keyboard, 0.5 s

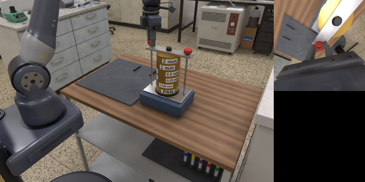R 49 328 884, -1 100 0, 28 0 -96, 30. Base. Camera 628, -2 55 84, 100 4 0

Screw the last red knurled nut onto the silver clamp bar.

> d1 r2 w1 e24 x5
